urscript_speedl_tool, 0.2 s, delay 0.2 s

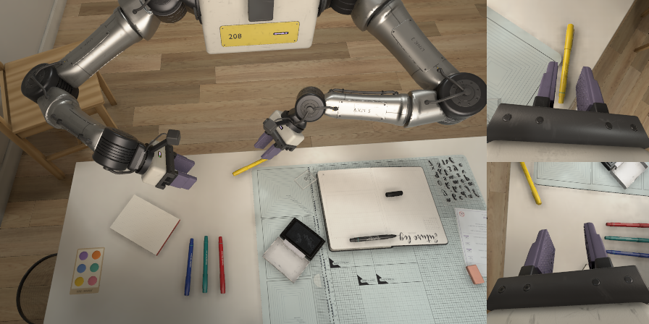R -155 713 354, 75 66 -2, 20 -26 -94, 42. L 33 790 462, -64 69 -34, -47 0 88, 28. Camera 849, -3 88 47, 100 3 0

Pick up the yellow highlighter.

speedl(in_tool([0.000, 0.000, 0.000, 0.00, 0.00, 0.00]), a=5) # right
rq_move(141) # right
speedl(in_tool([-0.036, 0.000, 0.036, 0.00, 0.00, 0.00]), a=5) # left
rq_move(179) # left
